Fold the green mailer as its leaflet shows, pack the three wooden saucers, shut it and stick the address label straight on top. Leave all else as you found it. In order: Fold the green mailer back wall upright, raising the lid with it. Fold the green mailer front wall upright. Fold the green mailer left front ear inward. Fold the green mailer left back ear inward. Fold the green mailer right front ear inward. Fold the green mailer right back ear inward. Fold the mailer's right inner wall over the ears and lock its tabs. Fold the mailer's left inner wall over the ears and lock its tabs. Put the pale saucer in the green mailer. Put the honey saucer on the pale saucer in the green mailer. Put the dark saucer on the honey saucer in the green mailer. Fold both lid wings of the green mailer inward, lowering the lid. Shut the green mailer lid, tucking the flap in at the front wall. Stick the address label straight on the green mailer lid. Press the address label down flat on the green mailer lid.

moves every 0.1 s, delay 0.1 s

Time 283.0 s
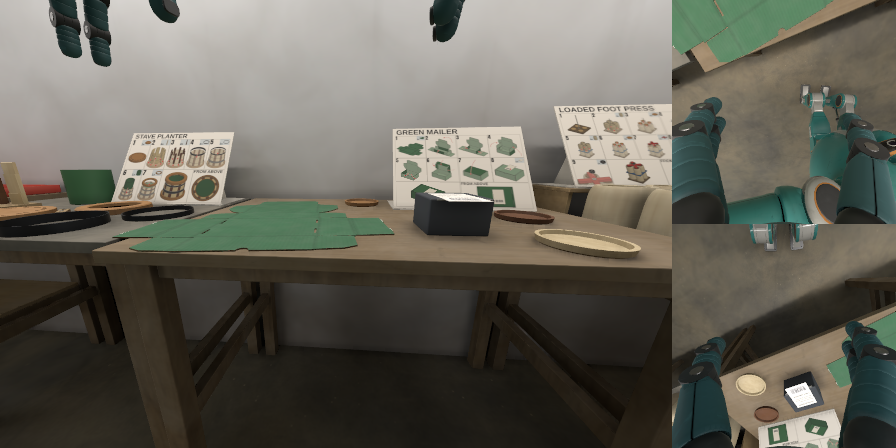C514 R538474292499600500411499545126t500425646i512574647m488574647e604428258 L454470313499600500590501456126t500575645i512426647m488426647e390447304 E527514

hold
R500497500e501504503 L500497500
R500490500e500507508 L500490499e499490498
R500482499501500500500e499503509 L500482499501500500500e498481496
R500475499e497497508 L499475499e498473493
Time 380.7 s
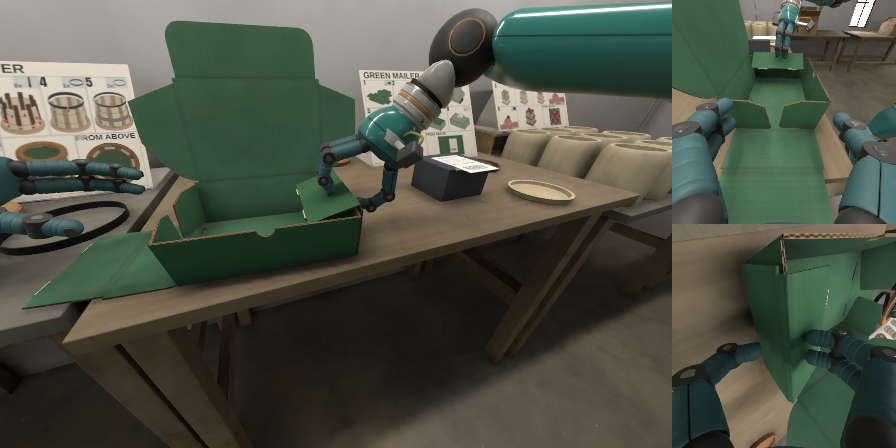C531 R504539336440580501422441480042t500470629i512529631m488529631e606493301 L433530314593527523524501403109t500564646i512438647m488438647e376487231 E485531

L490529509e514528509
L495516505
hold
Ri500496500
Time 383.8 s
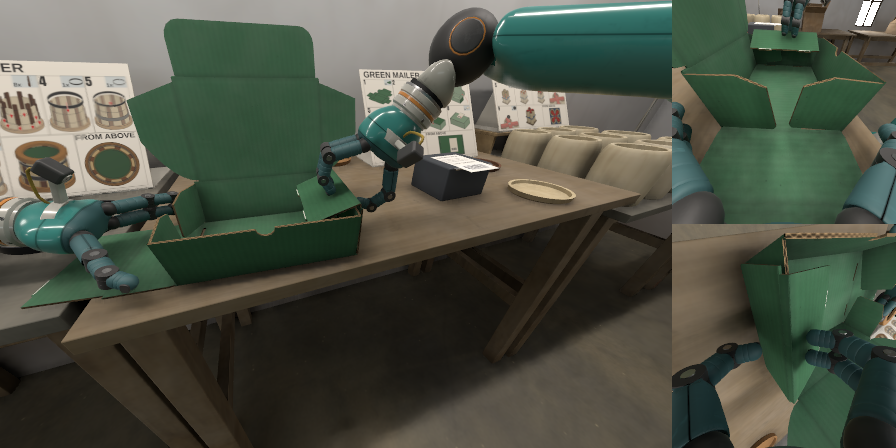C531 R505539336440580501421442480042t500470629i512529631m488529631e606493301 L447546321593526525526500404126t500602626i512399630m488399629e387509235 E485531

L519500506e506503505
L512501503e504502503
Li500498499e501500501
hold
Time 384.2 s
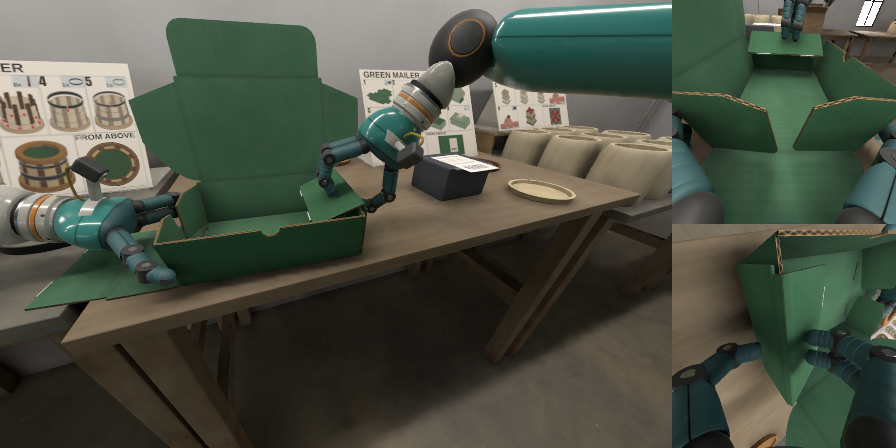C531 R505540336441580501421442480042t500470629i512528631m488529631e606493301 L454546323593526525526500404126t500602626i512399629m488399629e390511237 E485531

Lt500496504i500500501m500505503
Ri500499499 L500500501t500488510i500501500m500513508
Lt500488510m500513508
Lt500494505i500501500m500512508
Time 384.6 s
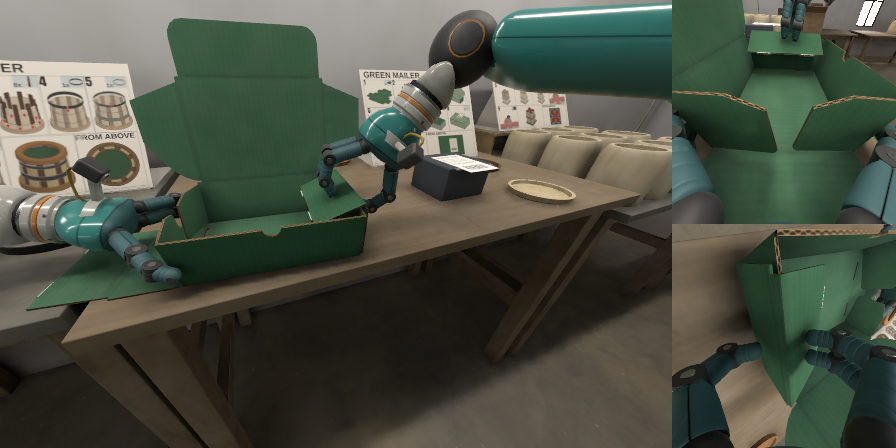C531 R505540336441580501421442480042t500470629i512528630m488529631e606493301 L454546323593526525526500404126t500596631i512398629m488406634e390511237 E485531

Lt500499500i500502501m500500499
Ri500500501 Lt500495503i500505504m500503502
Lt500489506i500509506m500506503
Ri500501501 Lt500487507i500509507m500509505
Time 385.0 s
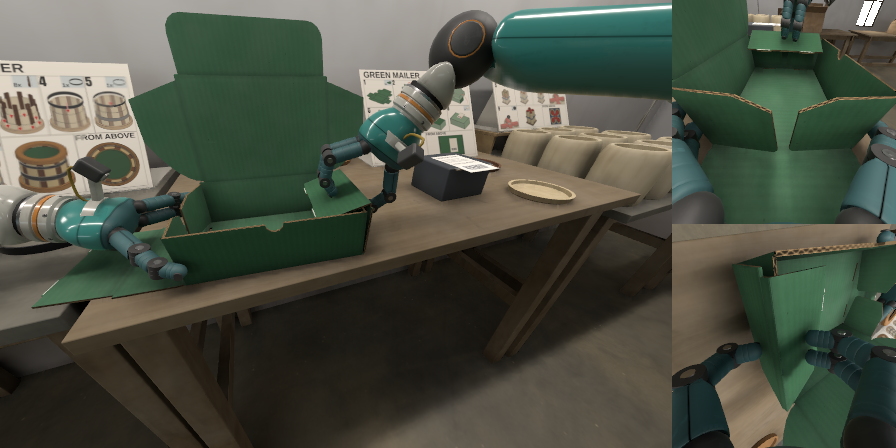C531 R505540336441581501421442480042t500470629i512528630m488529631e606493301 L454546323593526525526500403126t500592633i512402631m488409635e390511237 E485531

Lt500487507i500510506m500513506
Li500509505m500512506
hold
Lt500488507i500508504m500513507
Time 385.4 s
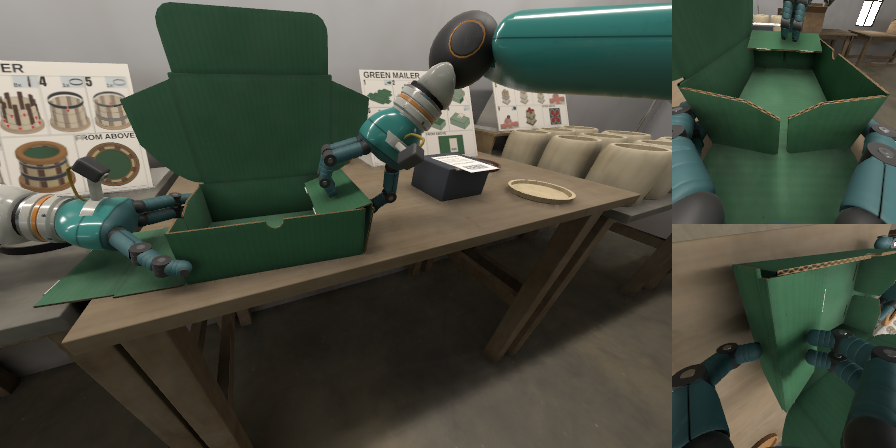C531 R505540336441581501421442480042t500470629i512529631m488529631e606493301 L454546323593526525526500403126t500587637i512410637m488413637e390511237 E485531

hold
Lt500488506
L501501500t500487507i500508504m500514507
R500502499501500500500
R499507496503500497500 Li500509504
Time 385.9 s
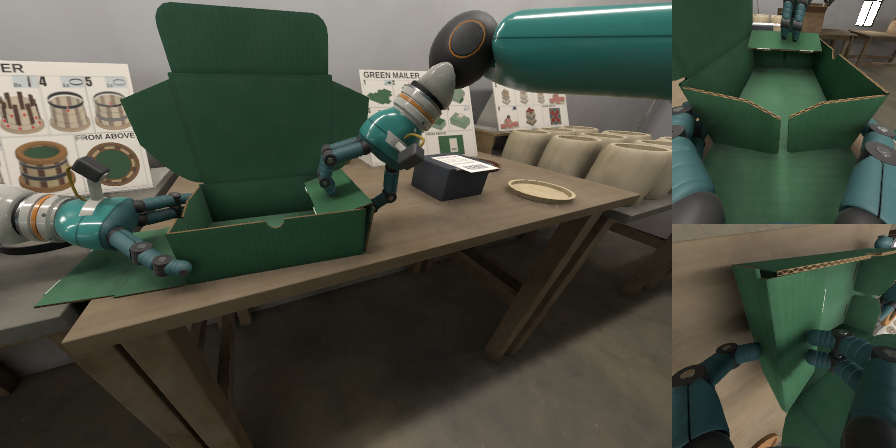C531 R505540336441581501421442480043t500469629i512529631m488529631e606493301 L454546323593526525526500403126t500587637i512412638m488413638e390511237 E485531

R498513493506500493500
R497515492508501489500t500500501
R497512494508502488500
R498507497505502492500 Lt500487506i500509504m500513506
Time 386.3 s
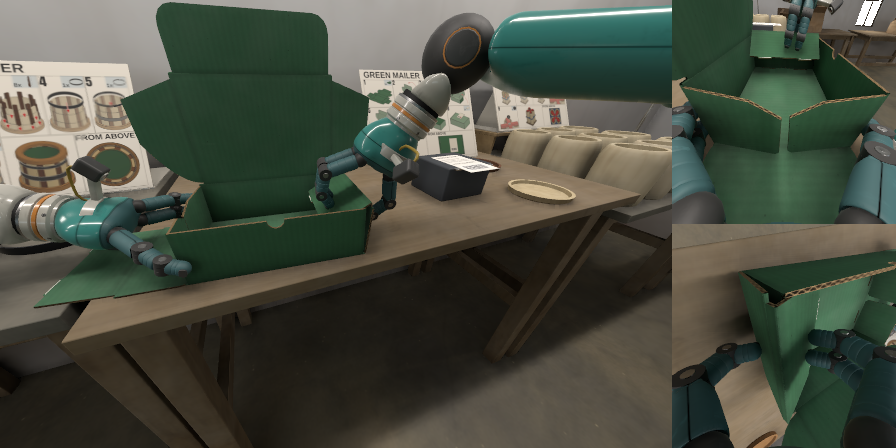C531 R505544333448585507416451476044t500469629i512531631m488529631e605494302 L454546323593526525526500403126t500588637i512413638m488414639e390511237 E485531

Rt500502500i500497499
Rt500499500i500498499m500499499 Lt500488506i500510505
Rt500502499i500496499m500496499
Rt500506498i500493498m500494498 Lt500485507i500513506m500516507
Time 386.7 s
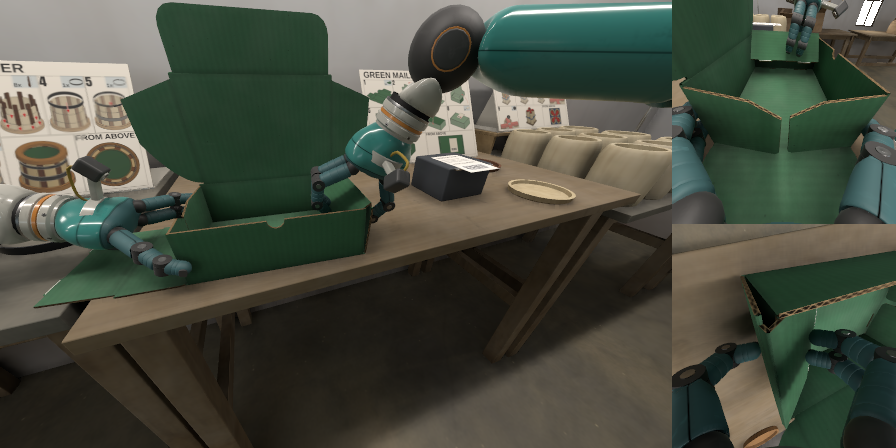C531 R504546333454588512413458475045t500468630i512532631m488529631e602494303 L454546323593526525526500403126t500588637i512413638m488414639e390511237 E485531

R502503500502501498500t500511496i500490497m500490497 Lt500480509i500517508m500519508
R503503499504501497500t500515494i500487495m500487495 Li500518508m500520508
R503503498504501496500i500487495
R503503498504501495500t500515494i500485496m500485495
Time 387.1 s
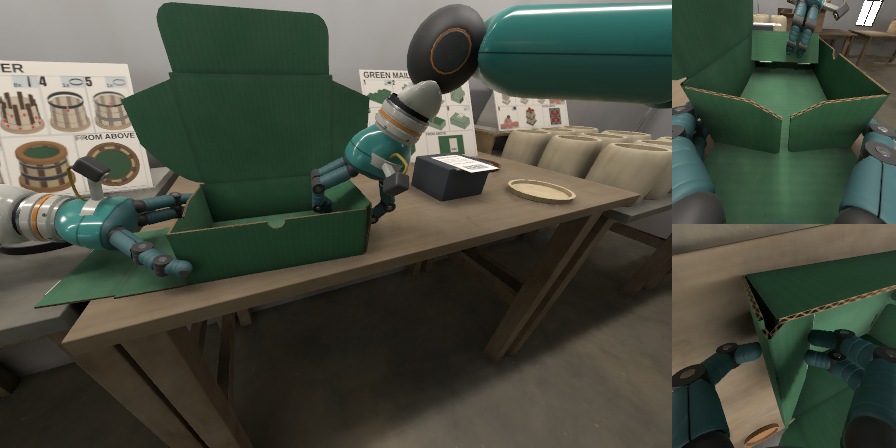C531 R505546333456589515412461475042t500470629i512530630m488528630e602494303 L454546323593526525526500403126t500588637i512414638m488415639e390511237 E485531

R504504498505501494500i500485496
R503502499505501493500t500513495m500488497
R502501499506501492500t500511496i500492498m500490497 Li500518507m500518507
R503501499506501490500t500511496i500492498
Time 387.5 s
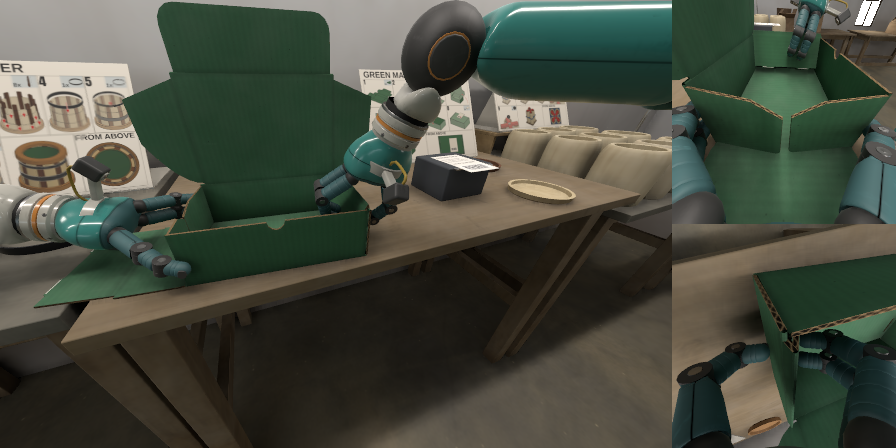C531 R506548332463591521409469474025t500478627i512520628m488519628e601494304 L454546323593526525526500403126t500589637i512415639m488416640e390511237 E485531

R503501498506502488500t500511495i500491498m500489496
R504501498506502486500t500511495i500490498m500489496
R505502499507502484500t500509496i500491499m500490497
R506502499507502484500t500506497i500494500m500493498
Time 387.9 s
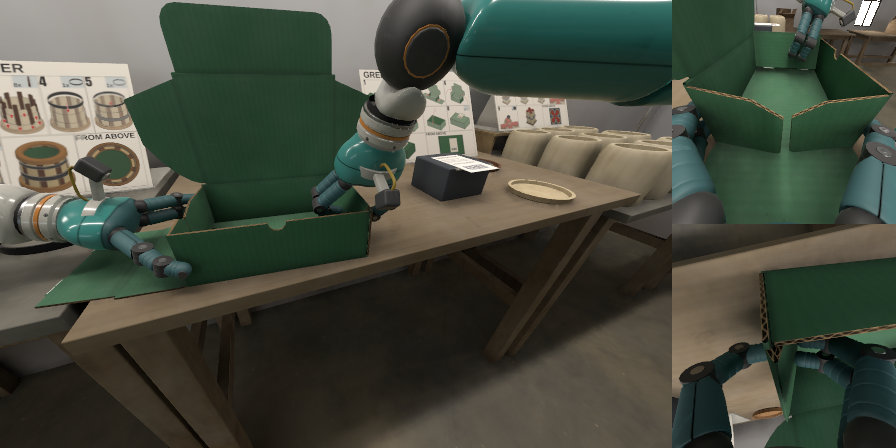C531 R507548332480593531404488474020t500481628i512519628m488517629e594493308 L455546323593526524525500403126t500589636i512416639m488416640e390511237 E485531

R505502500504501489500t500502499i500497501m500496499 L498501501500498500500i500518507m500516506
R504502500t500500499i500498501m500497499
Rt500499500i500499501m500498499
Rt500500499i500497500m500497498
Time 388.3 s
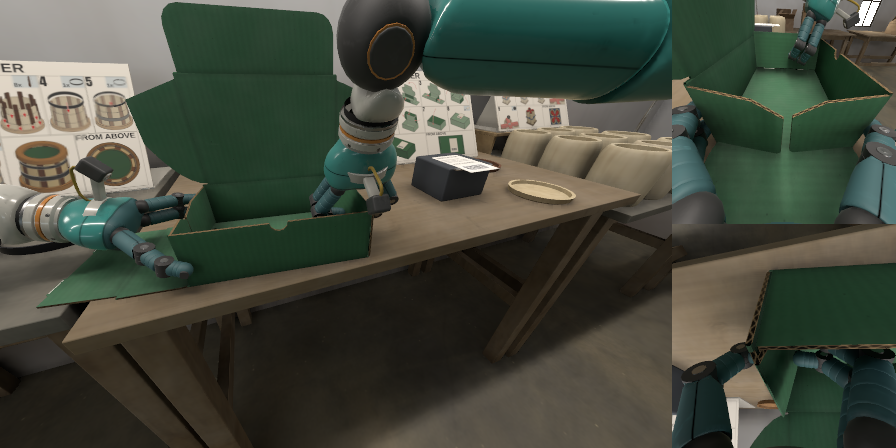C531 R508547332494593537403504474019t500482629i512519630m488516630e587493310 L455546323593526525525500403126t500590636i512416639m488417640e390511237 E485531

Rt500505497i500493498m500493497
Rt500510494i500489495m500489494 Lt500479509i500519507m500515506
Rt500511494i500488495m500488494
Rt500511495i500487495m500486494
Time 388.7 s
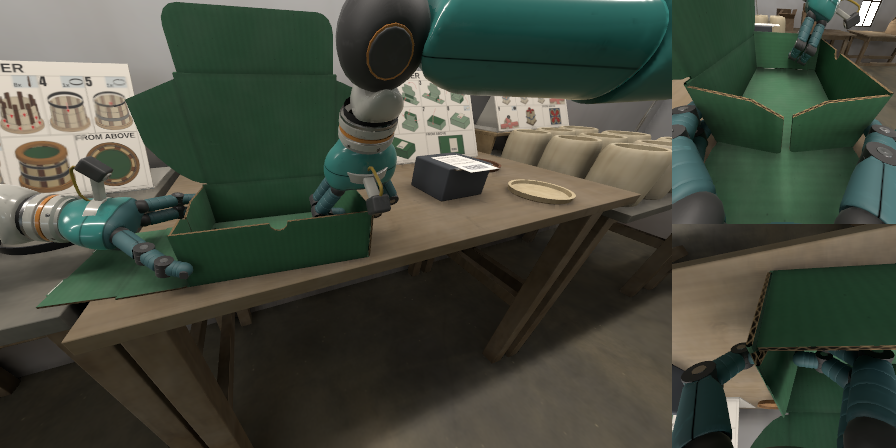C531 R509548332494593537403504474017t500483627i512518630m488516630e587493310 L455546323593526525525500403126t500590636i512417639m488417640e390511237 E485531

Ri500487495
hold
Rm500487493
hold
Li500520508m500513506
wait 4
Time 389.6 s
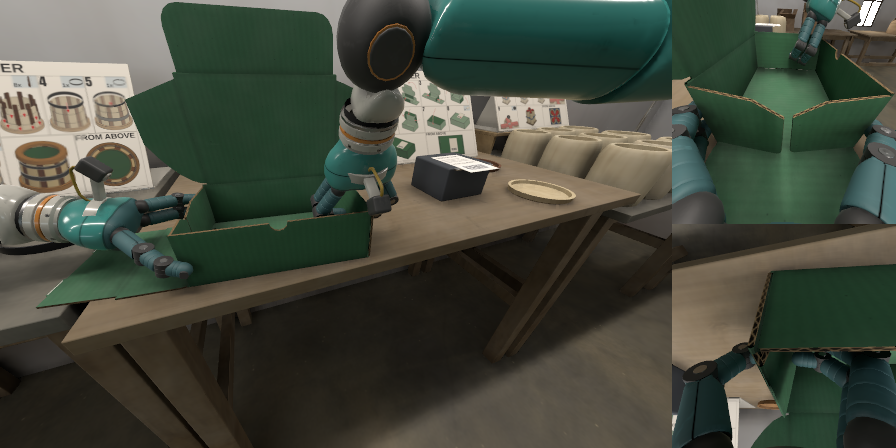C531 R509548332494593537403504474015t500484627i512517630m488515630e587493310 L455546323593526525526500403126t500590636i512417640m488417640e390511237 E485531

hold
hold
Li500521508m500512505
hold
Rt500510496i500487493m500487492
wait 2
R504503500500501499500t500505498i500493497m500493496 Lt500475511i500525508m500514505
R505504499500502499500t500499502i500498500m500501500 Lt500474511
R505505498
R505507499t500501501i500497499m500497499
R504507500t500509496i500491496m500491496
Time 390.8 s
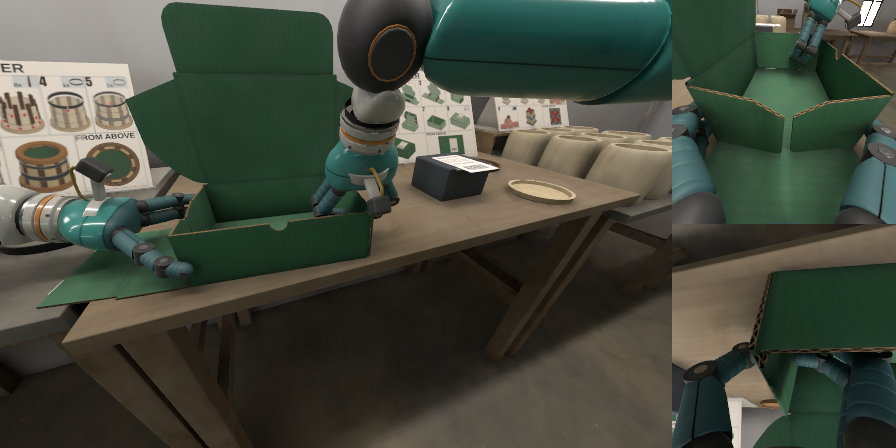C531 R509548331494592538403504476017t500484629i512518631m488516631e587493310 L455546323593526525526500403126t500590636i512417640m488417640e390511237 E485531

Rt500515491i500485493m500486493 Li500526509
Rt500516489i500484492m500484492
R503504500t500514490
Rt500513491i500485492
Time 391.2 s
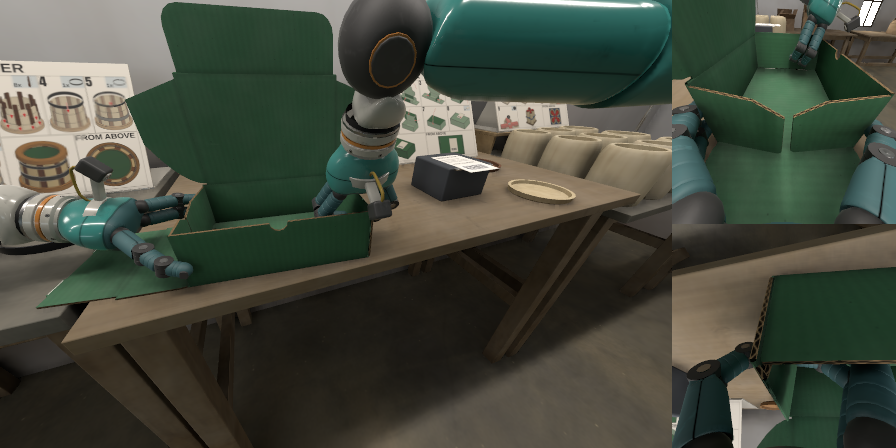C531 R509549331495593538403504476013t500487628i512517630m488516630e588493310 L455546323593526525526500403126t500590636i512417640m488417640e390511237 E485531

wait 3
Li500527509m500512505
hold
hold
Lt500487507i500513506m500506503
Lt500501500i500500501m500501500
Lt500502499i500499499m500499499
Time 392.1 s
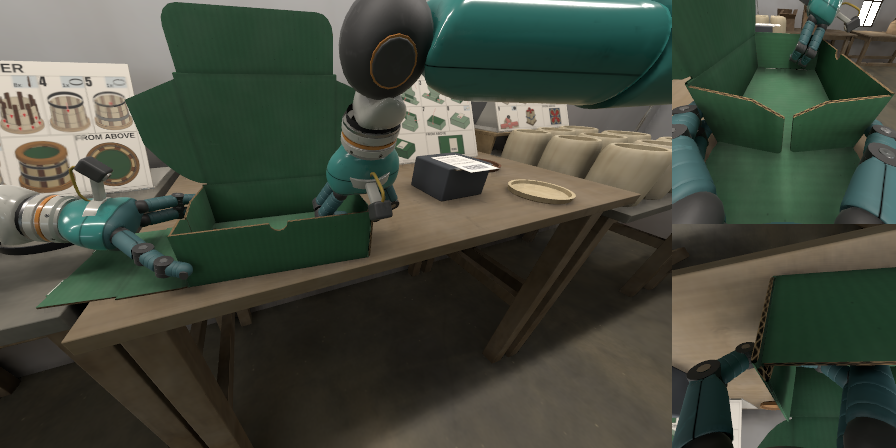C531 R509549331494592538403504476012t500487628i512517630m488515630e588493310 L455546323593526525526500403126t500591635i512417640m488417640e390511237 E485531

Lt500502498i500498498m500497498
Lt500502497i500497497m500495497
Lt500507493i500488494m500488494
Li500488494m500488494
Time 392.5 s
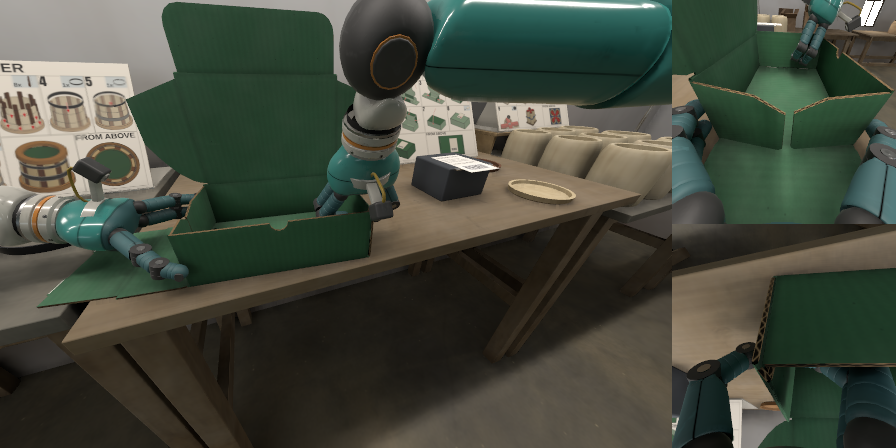C531 R510549331495593538403504476011t500487627i512516630m488515630e588493310 L454546323593526526527500404126t500594633i512414638m488413638e390511237 E485531

Lt500504496i500490494m500490494
Lt500501499
Li500497498
L493500497t500501499i500497498m500497498
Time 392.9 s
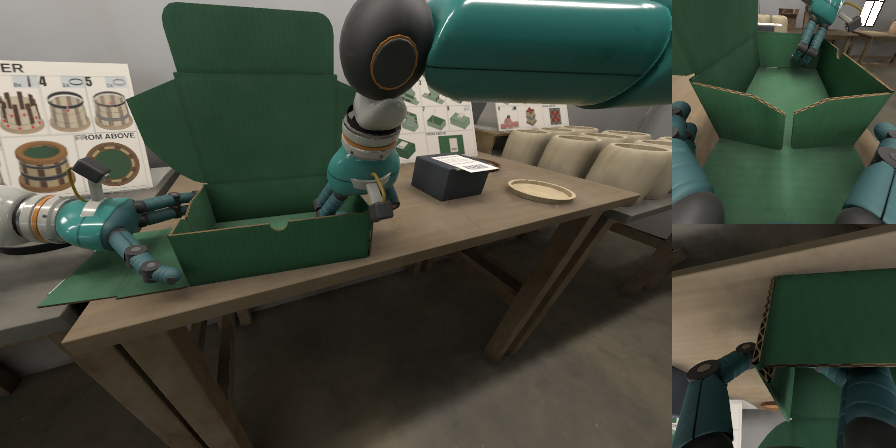C531 R510549331495593538403504476011t500487627i512516630m488515630e588493310 L454546323593526526527500404126t500599628i512403632m488402632e390511237 E485531

L481498493
L472497491t500502498i500497498m500497498
L469496490500501500500t500502499
L472494490t500502498m500498498
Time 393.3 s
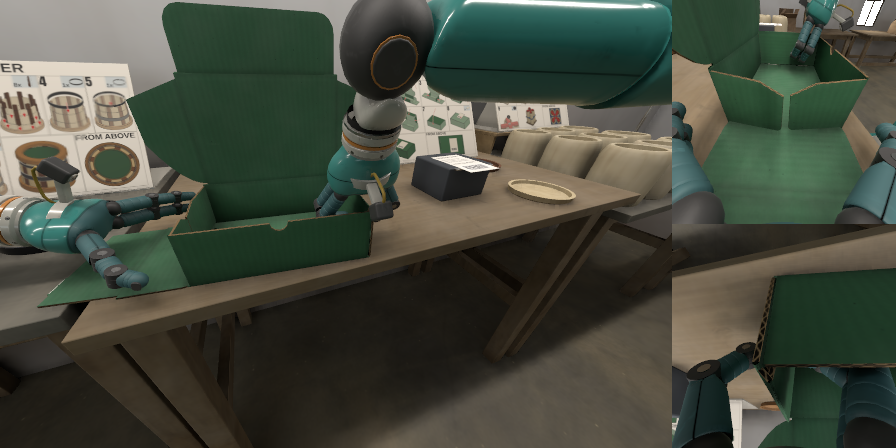C531 R510549331495593538403504476011t500487627i512516630m488515630e588493310 L447546321593526526527500404126t500600627i512400630m488399630e387510234 E485531

L477490490i500499499m500499499
L483482491t500501499m500499499
L489473492e490491488
L495476493e492493490
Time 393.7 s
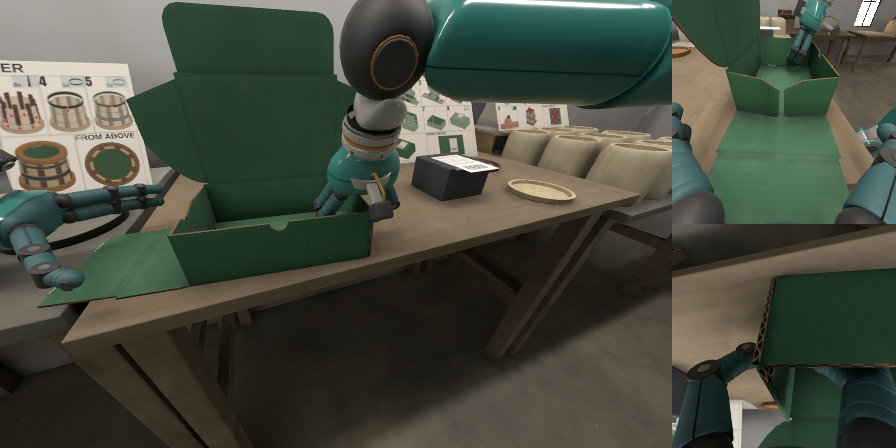C531 R510549331495593538403504476011t500487627i512516630m488515630e588493310 L437541316593526526526500404126t500601626i512398629m488399629e383506229 E485531

L499488496
hold
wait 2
Lt500497504i500503503m500503503
Lt500489510i500512509m500512509
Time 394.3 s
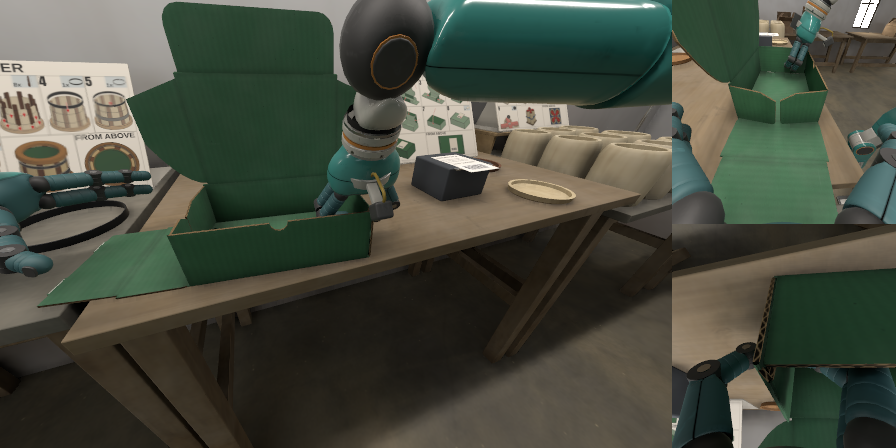C531 R510549331495593538403504476011t500488627i512515630m488514630e588493310 L436535315593526525526500403126t500601626i512398629m488399629e381504227 E485531

Lt500479517i500522515m500522515
Lt500477516i500524515m500524515
Lt500482511i500518510m500518510
hold
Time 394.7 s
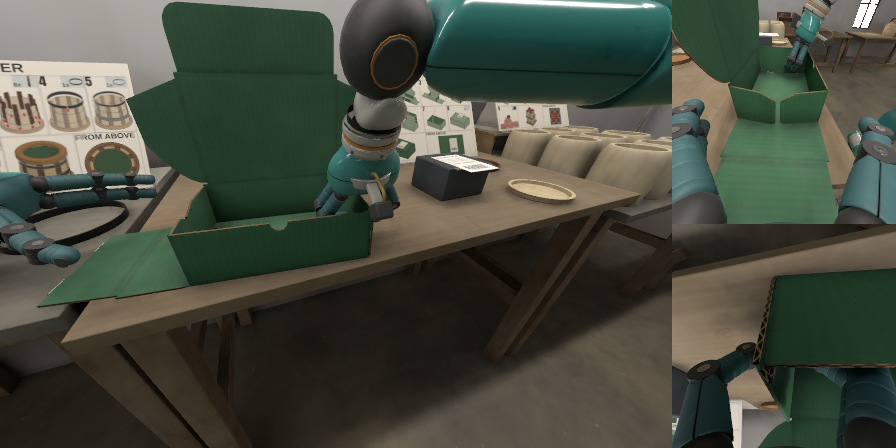C531 R510549331495593538403504476011t500488627i512515630m488514630e588493310 L436535315593526525526500403126t500585640i512416642m488416642e381504227 E485531

Lt500496502
hold
L501499500t500497500i500504500m500504500
L503495498t500494502i500505502m500505502
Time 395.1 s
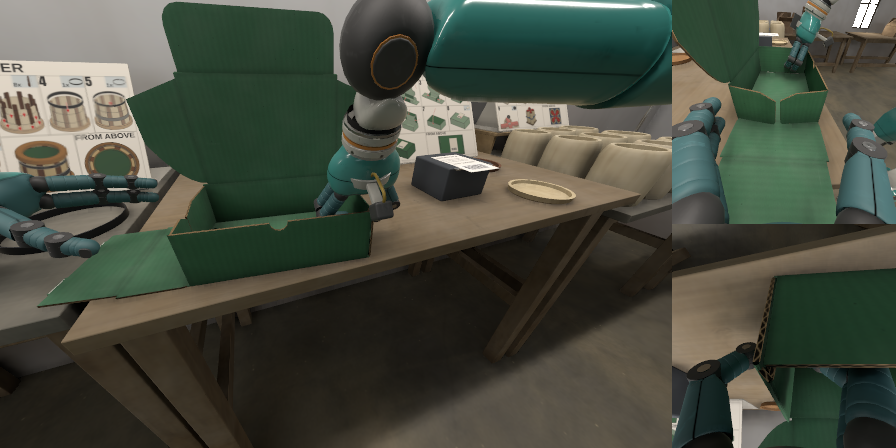C531 R510549331495593538403504476011t500488627i512515630m488514630e588493310 L436535315593526525526500403126t500575646i512425646m488426646e381504227 E485531

L506490496t500497500i500503500m500503500
L509488495t500498500i500501500m500501500
L509488496t500492502i500507502m500507502
L509489496500501500500t500499499i500502499m500502499
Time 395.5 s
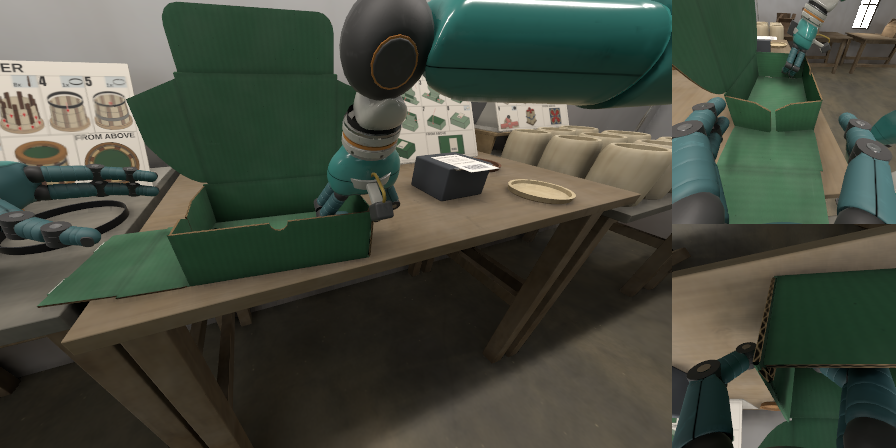C531 R510549331495593538403504476011t500488627i512515630m488514630e588493310 L439530313593526525526500403123t500570646i512430647m488430647e380503225 E485531

L509489496501501501500t500498499i500504499m500503499
L510490498503503504500t500500499m500501499
L511492500505505507500t500498499i500504499m500503499
L512494502506507510500t500497500i500505500m500504500
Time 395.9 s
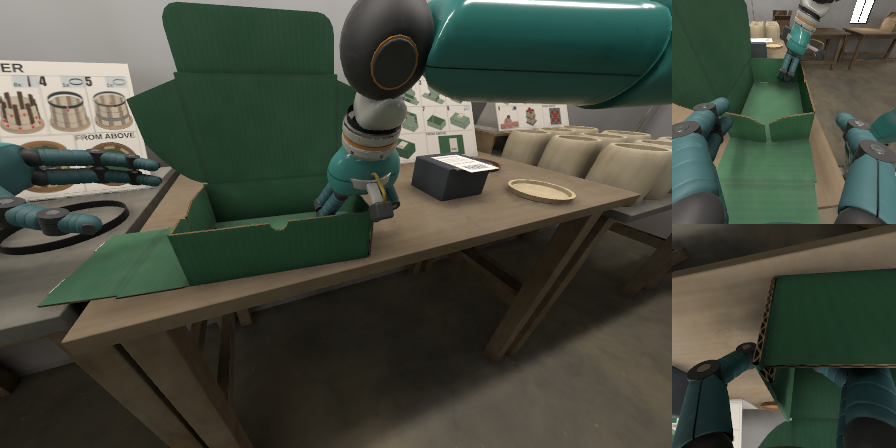C531 R510549331495593538403504476010t500488627i512515630m488514630e588493310 L443526312593529523523504403116t500567646i512435646m488434647e378501224 E485531

Rt500512494m500487494 L513495504507508512500t500497500i500506501m500504500
L514496505508509513500t500497500i500504500m500504500
L515496505509510513500t500497500i500504500m500505500
L514496504509510514500t500497500
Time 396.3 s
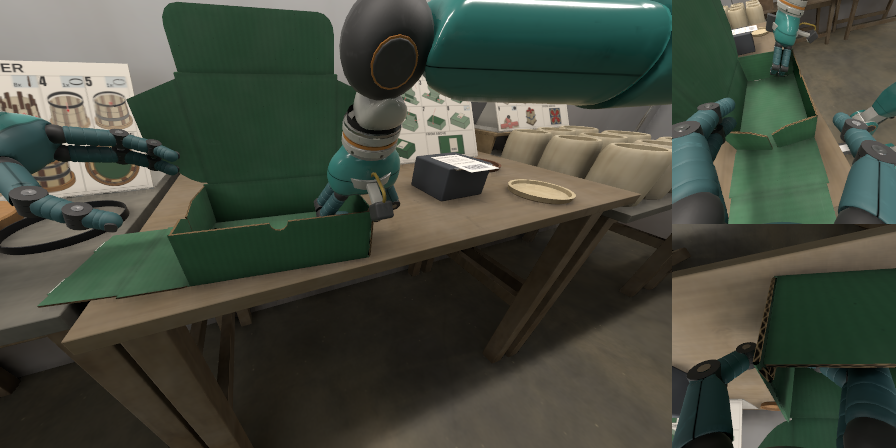C531 R510549331495593538403504476010t500488627i512515630m488514630e588493310 L448525313589541517511516402108t500564646i512440647m488438647e379496230 E485531

L514496504509510514500t500497500i500503500m500504500e502484519
Re500497501 L514496505509510514500t500497500
L514496505508510514500t500497500i500503500m500504500
L514496504508509514500t500497500
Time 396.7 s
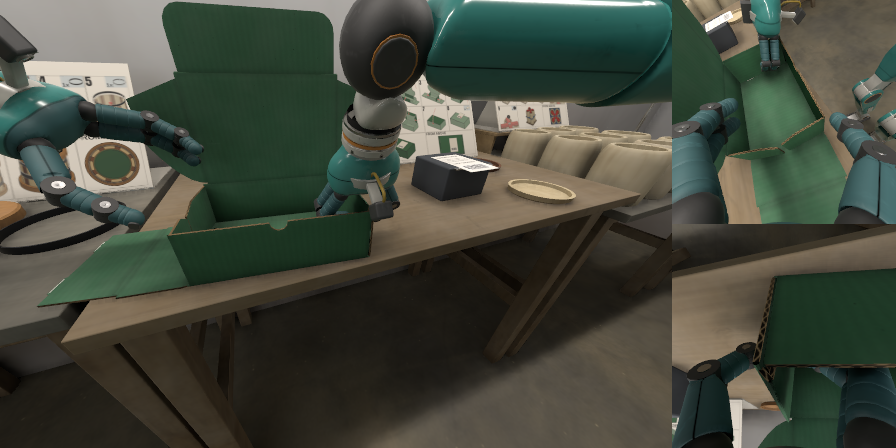C531 R510549331495593538403504476010t500488627i512515630m488514630e588493310 L454523315581557510492529405100t500560646i512443647m488443647e380490239 E485531

L515497504509509514500t500497500i500503500m500504500
L515496504509510514500t500497500
L515496504509510514500t500496500i500504500m500503500
L515496504509510514500i500503500
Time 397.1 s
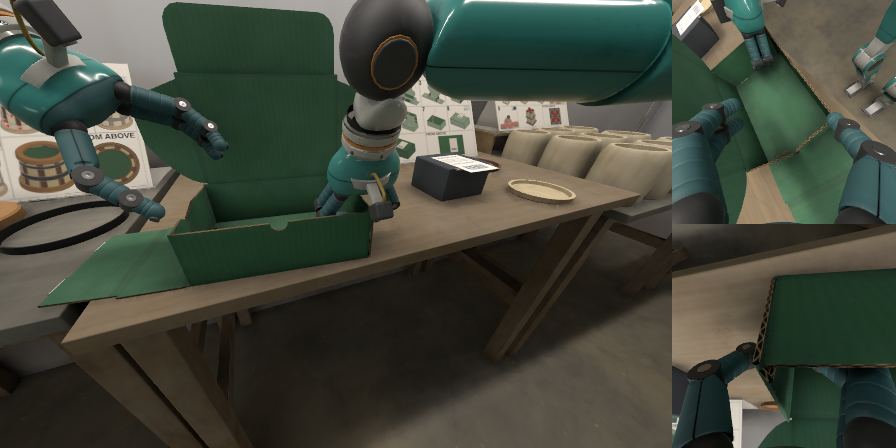C531 R510549331495593538403505476010t500488627i512515630m488514630e588492310 L460522316569572508471537412093t500557646i512446647m488447647e383485247 E485531

L515496504509510514500t500497500i500504500m500503500
L514496504508509514500t500497500m500503500
L515497504508510514500t500497500i500503500m500504500
L515498505508510513500t500497500
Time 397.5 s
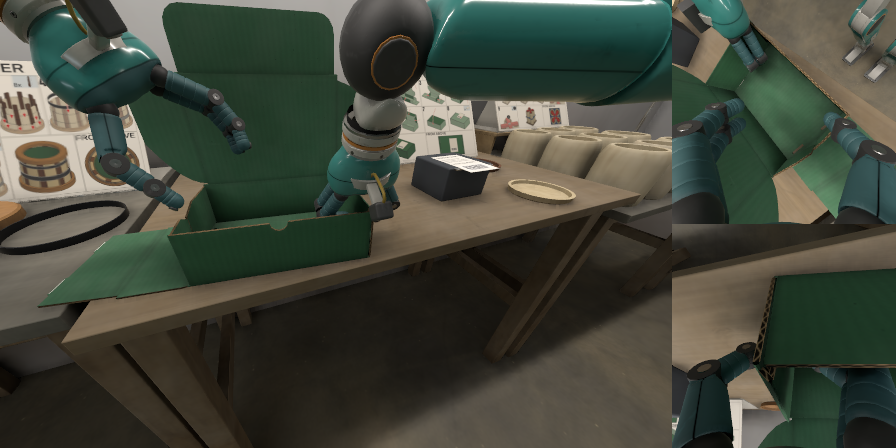C531 R510549331495593538403505476010t500488627i512515630m488514630e588492310 L465521318554584509451540422086t500553646i512450646m488449647e387480255 E485531

L515498505508510513500i500503500m500503500
L515500506507512512500t500488500i500511500m500510500
L516502508506513512500t500499500i500501500m500501500
L515504511505514511500t500495500i500505500m500505500
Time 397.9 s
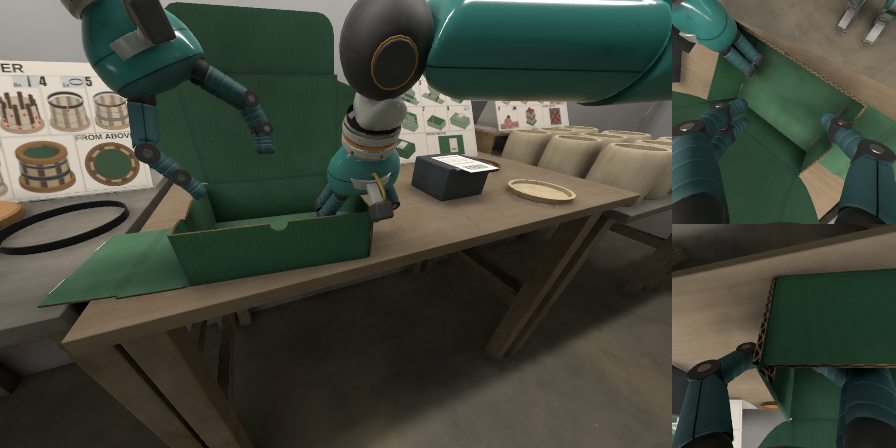C531 R510549331495593538403505476010t500488627i512515630m488514630e588492310 L472521321537592511430536439073t500546646i512456647m488456647e394476264 E485531

L515506513504515510500t500502499i500497500m500497500
L515508514502515510500
L516508514501516509500m500498500
L517508515501516509500t500501500
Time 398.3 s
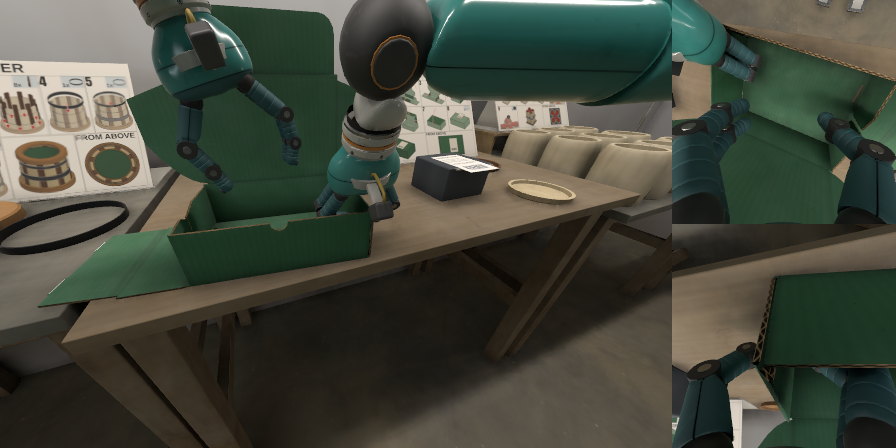C531 R510549331495593538403505476010t500488627i512515630m488514630e588492310 L477523326527596509415528455074t500546645i512455647m488455647e405474273 E485531

L518508515502513508500
L522506515502509505500
L526505515501505503500
L529504515500502501500e533496512
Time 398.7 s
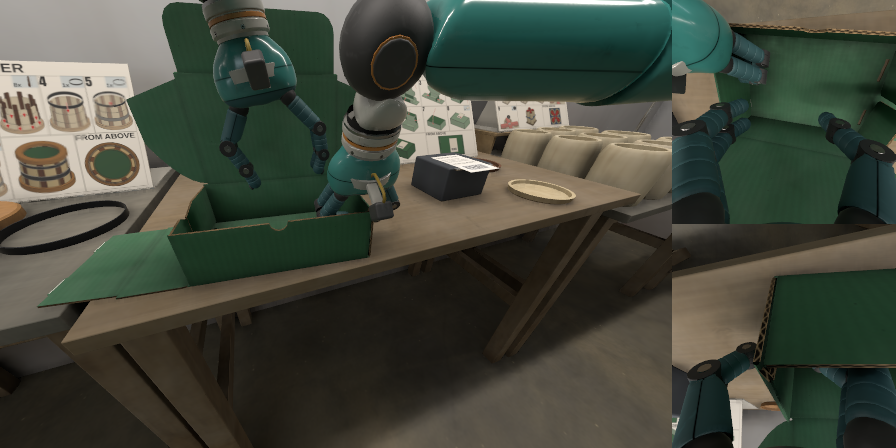C531 R510549331495593538403505476010t500488627i512515630m488514630e588492310 L485526332517598506405519473075t500547645i512454647m488455647e418473280 E485531

L528502514
Rt500513493i500485491m500485493 L518501509
hold
hold
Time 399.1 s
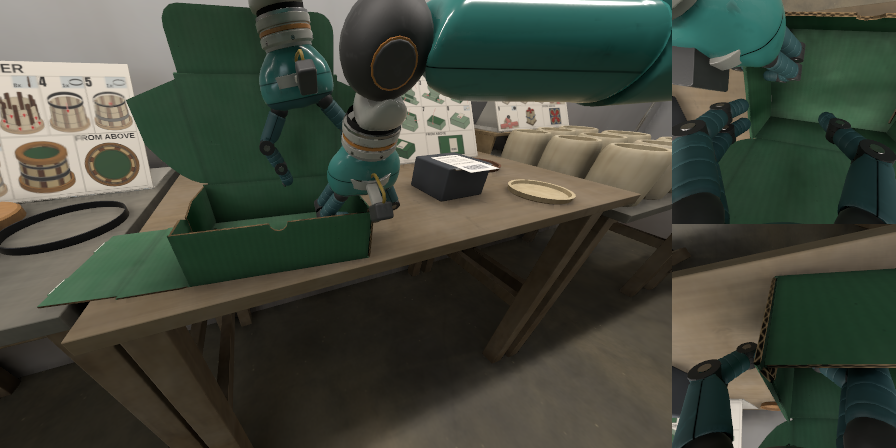C531 R510549331495593538403504476009t500488627i512514630m488514630e588493310 L496528338516598506405517475075t500547645i512454647m488455647e430472284 E485531

hold
L502508501
L503515502
L501517501
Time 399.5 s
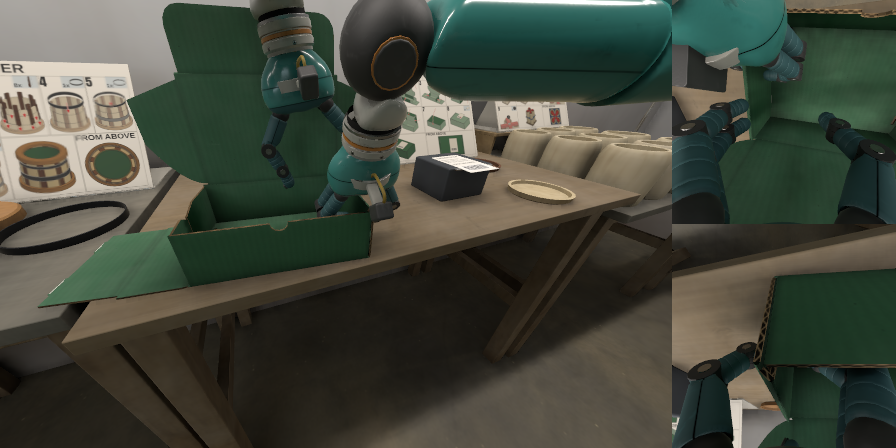C531 R510549331495593538403505476009t500488627i512514630m488513630e588493310 L496528338517598506405518475075t500547645i512454647m488455647e431473284 E485531

L499513500
L499510499
L498512499
L497514499
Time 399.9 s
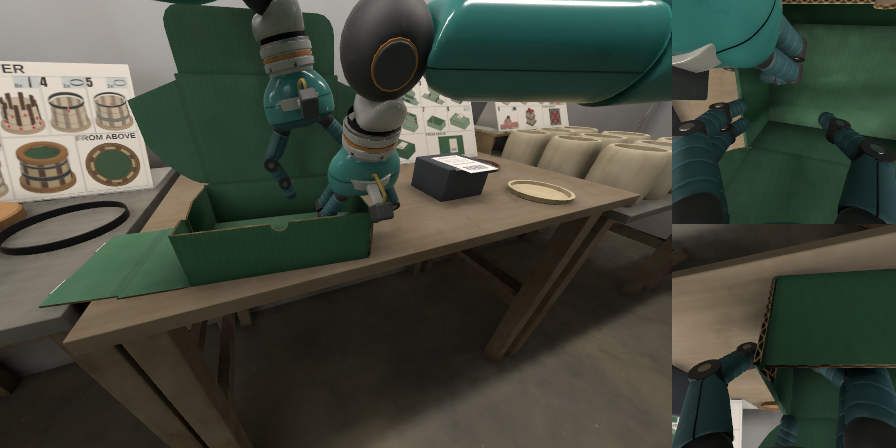C531 R510549331495593538403505476008t500488627i512513630m488513631e588493310 L496533338518598507405519475076t500547645i512454646m488454646e431476284 E485531

L497516499
L498516499i500501502
Rt500513493i500488493m500487492 Li500502502m500502501
hold
